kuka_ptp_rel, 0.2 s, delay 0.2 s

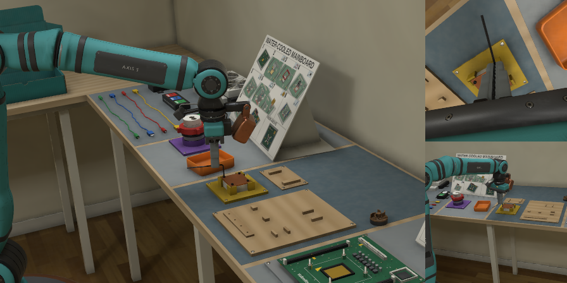R joints -38 3 103 2 76 -2, 535 388 67, -5 1 -100, -64 76 4, 2. Camera 1596 -920 763, -59 73 -35, 79 60 -8

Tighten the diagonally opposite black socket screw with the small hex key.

PTP_REL {A1 -0.13, A2 -0.19, A3 0.20, A4 0.25, A5 -0.63, A6 6.41}
GRIP(0.0)
